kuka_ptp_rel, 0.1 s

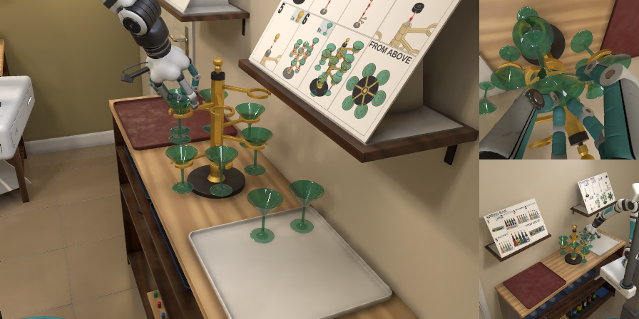R joints 5 5 129 43 32 -78, 543 51 1155, 38 33 -87, 67 55 50, 13, tips 0 -6 146, 45 -15 147, 11 15 147, -11 15 147, -44 -15 147. Torso joints 808. Base. Camera 417 -1045 1587, 21 85 -49, 97 -23 4

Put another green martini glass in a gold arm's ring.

PTP_REL {A1 -0.02, A2 0.40, A3 0.08, A4 0.54, A5 -0.35, A6 -0.62}
GRIP(13.3)
